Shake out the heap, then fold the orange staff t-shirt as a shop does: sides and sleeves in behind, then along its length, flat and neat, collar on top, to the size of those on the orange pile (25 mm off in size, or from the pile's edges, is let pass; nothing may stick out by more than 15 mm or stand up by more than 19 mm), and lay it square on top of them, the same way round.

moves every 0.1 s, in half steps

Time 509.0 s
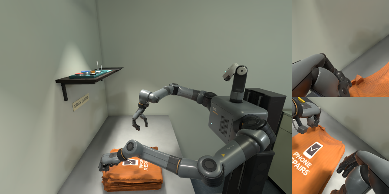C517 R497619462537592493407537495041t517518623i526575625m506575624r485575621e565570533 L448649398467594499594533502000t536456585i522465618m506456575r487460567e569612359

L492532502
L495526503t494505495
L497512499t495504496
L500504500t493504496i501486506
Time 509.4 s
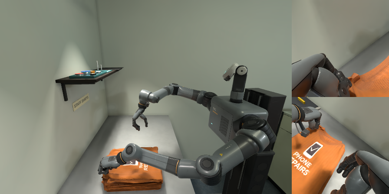C517 R497619462537592493407537495041t517518623i526575625m506575624r485575621e565570533 L447654398467594499594533502000t536456585i522465618m506456575r487460567e568613362

Lt493503496i501487506
Lt492503496
Lt491502496i501488505
L498500501501500497500i501488506
L498500501500500493500t491501496i501487506
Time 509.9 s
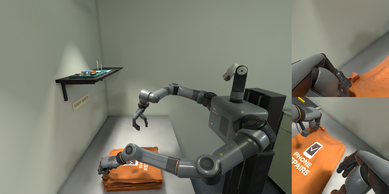C517 R497619462537592493407537495041t517518623i526575625m506575624r485575621e565570533 L447654398468595499595532502000t535455585i522469616m506456575r487460567e568613362

L496502500500500488500t490502496i501487507
L495504499501498486500i501488506
L494504501500498484500t490502496
L497504502500500484500i501489506
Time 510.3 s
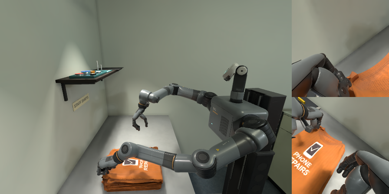C517 R497619462537592493407537495041t517518623i526575625m506575624r485575621e565570533 L446655399479598499598521503000t535455586i522469615m506456575r487460567e565610366

L496502500500500484500t489501496
L496502500501500486500
L497500499501500490500i501489505
L498500501500500493500t489501497
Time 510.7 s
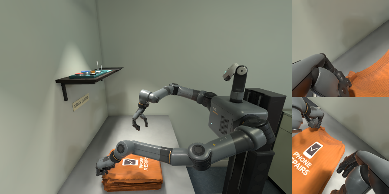C517 R497619462537592493407537495041t517518623i526575625m506575624r485575621e565570533 L446656398488599500599512503000t535456585i522466618m506456575r487460567e562606372

Lt489500498i501490505
Lt490500496i501490505
Lt489501497i501490505
Lt489501496i501490505
Lt489501498i501490505
L501504497t490501496
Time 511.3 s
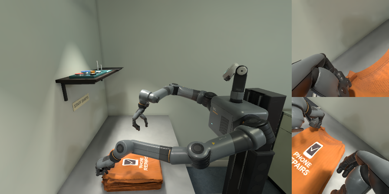C517 R497619462537592493407537495041t517518623i526575625m506575624r485575621e565570533 L445656399489599500599511503000t535455586i522467618m506456575r487460567e562605374

L501508497499498498500t489501497
L501508497t489501496
L500504500t489501498
L500506500t490501496
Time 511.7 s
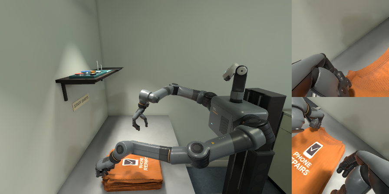C517 R497619462537592493407537495041t517518623i526575625m506575624r485575621e565570533 L445657398490599499599510503000t535455586i522467618m506456575r487460567e562605375

L501506502t489501497
L501506502t489501496
L500504500t489501498
L500504500t490501496
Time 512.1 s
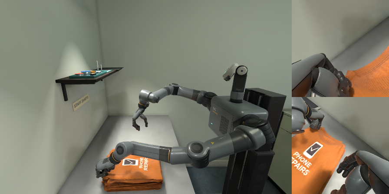C517 R497619462537592493407537495041t517518623i526575625m506575624r485575621e565570533 L445659398490599499599510503000t535455586i522467618m506456575r487460567e562606376

L500506500t489501497
L500506500t489501496
L500506500t489501498
L500504500t490501496
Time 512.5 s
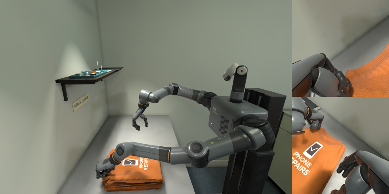C517 R497619462537592493407537495041t517518623i526575625m506575624r485575621e565570533 L445660398490599499599510503000t535455586i522467617m506456575r487460567e562606377

L502504499t489501497
L502506499t489501496i501488506
L499506498t489501498i501487506
L500506500t490501496i501485507
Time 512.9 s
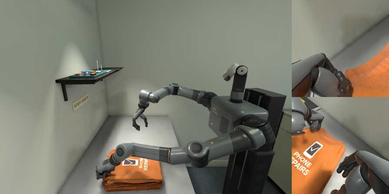C517 R497619462537592493407537495041t517518623i526575625m506575624r485575621e565570533 L445661398490599500599510504000t535455586i522465618m506456575r487460567e562606377

L501506502t489501497i501484507
Lt489501496i501483507
L500500500t489501498i502481508
Lt489501495i502480508
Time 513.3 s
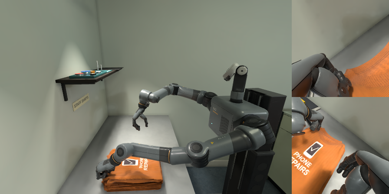C517 R497619462537592493407537495041t517518623i526575625m506575624r485575621e565570533 L446661398490599499599510503000t535454586i523464619m506456575r487460567e562606377

Lt489502497i502479508
Lt489501495i502478508
Lt489502496i502476509
Lt489502495i502475509
Lt489502496i502475508
Lt489502495i502473509
Lt489502496i502473508
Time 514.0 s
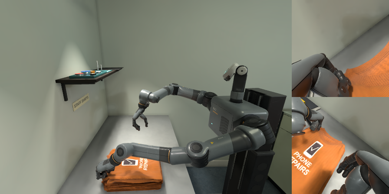C517 R497619462537592493407537495041t517518623i526575625m506575624r485575621e565570533 L445661398490599499599510503000t535452587i523461620m506456575r487460567e562606377

L501500497500502500500t490502495i502473508
L501500495t490502494i503470508
L500502493t489504496i503469508
L499502491t490503494i503471507
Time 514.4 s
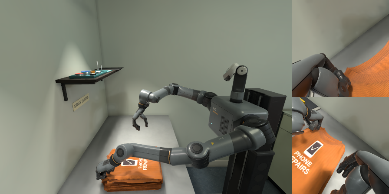C517 R497619462537592493407537495041t517518623i526575625m506575624r485575621e565570533 L446661398490599500599510502000t535451587i523456623m506456575r487460567e562607376

L499502491t489504494i502472506
L501502490t490503495
L499500491t489504494i503471506
L500502493t490503494
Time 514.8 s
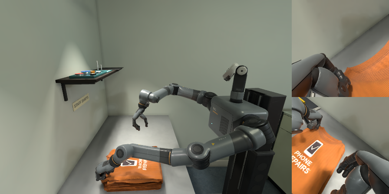C517 R497619462537592493407537495041t517518623i526575625m506575624r485575621e565570533 L446661396490599500599510503000t535451587i523455623m506456575r487460567e562607375

Lt489505496
L501502497t491503494
Lt496502497i501490501
Li500505499
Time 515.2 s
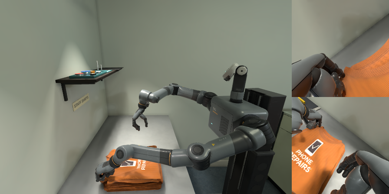C517 R497619462537592493407537495041t517518623i526575625m506575624r485575621e565570533 L446662395490599500599510503000t524455581i526427629m506456575r487460567e563607374

Li499510499
Li499516498
Li499516497
Li499515497
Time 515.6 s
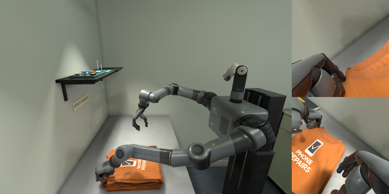C517 R497619462537592493407537495041t517518623i526575625m506575624r485575621e565570533 L446661395489599500599511503000t523456580i524441627m506456575r487460567e562607374

L500494500i499513496
L503484501500500500500i499514495
L502468499i499509496
L502458496501500497500i500501500
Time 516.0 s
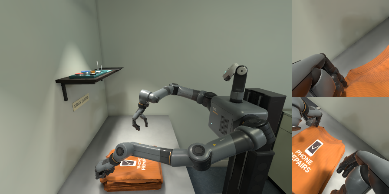C517 R497619462537592493407537495041t517518623i526575625m506575624r485575621e565570533 L446656395490599500599510503000t523457581i523455623m506456575r487460567e562606372

L505452497503500494500
L505452497503500489500i500498501
L509456495502502487500i500499500
L511456496504502486500
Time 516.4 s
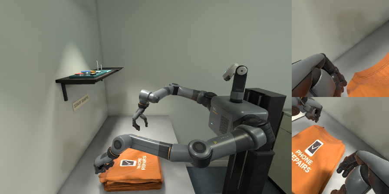C517 R497619462537592493407537495041t517518623i526575625m506575624r485575621e565570533 L448646394497600502600503502000t523456580i523453624m506456575r487460567e561601371

L517456493503500485500
L520454491503500485500i500501500
L525458490503500485500i500500501
L526458489504500486500
